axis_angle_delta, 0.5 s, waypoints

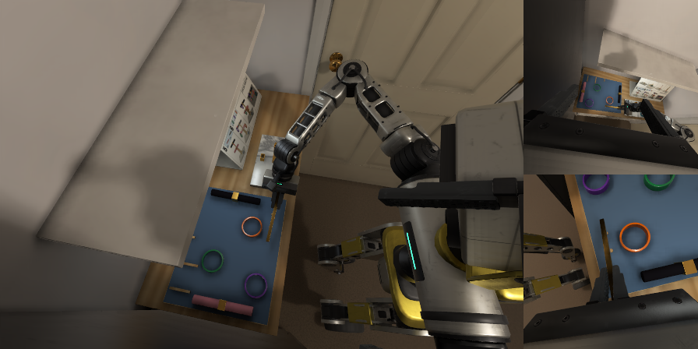R 389 -193 91, 11 46 -88, 98 -20 1, 9. L 317 91 680, 69 -27 -67, -21 -96 16, 110. Base. Camera 413 122 887, 3 -47 -88, -100 -5 -1

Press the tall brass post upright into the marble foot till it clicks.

right position: 2.7 -10.2 5.1; rotation: -0.98 0.18 0.04 34.4; gripper: 0.0
left position: 0.0 0.0 0.0
base: 0.0 0.0 0.0
